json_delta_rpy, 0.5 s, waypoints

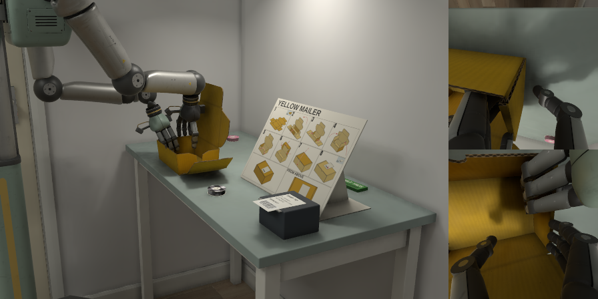R 557 45 86, 5 23 -97, 10 97 24, 88, tips 0 -56 145, 23 51 147, 0 50 147, -23 49 147. L 501 112 32, 28 -21 -94, 12 98 -18, 33, tips 0 26 144, 23 -25 147, 0 -25 147, -23 -25 146. Base. Camera -198 -1560 526, 48 84 -27, 87 -49 0

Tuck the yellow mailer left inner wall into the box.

{"right": {"position": {"x": -6.9, "y": -8.1, "z": -23.7}, "rotation": {"roll": -5.3, "pitch": 0.5, "yaw": -0.3}, "grip": 0.60, "thumb": {"thumb_x": 0.0, "thumb_y": -0.3, "thumb_z": 0.1}, "index": {"index_x": 0.0, "index_y": -17.0, "index_z": 1.1}, "middle": {"middle_x": 0.0, "middle_y": -10.0, "middle_z": 1.0}, "ring": {"ring_x": 0.0, "ring_y": -3.0, "ring_z": 1.0}}, "left": {"position": {"x": 3.7, "y": -0.8, "z": -3.2}, "rotation": {"roll": 0.1, "pitch": 0.3, "yaw": 0.0}, "thumb": {"thumb_x": 0.0, "thumb_y": 0.2, "thumb_z": -0.1}, "index": {"index_x": 0.0, "index_y": 0.6, "index_z": -0.1}, "middle": {"middle_x": 0.0, "middle_y": -0.1, "middle_z": -0.1}, "ring": {"ring_x": 0.0, "ring_y": -0.1, "ring_z": -0.1}}, "base": {"forward": -0.4, "left": -0.6, "turn_left": 0.0}}
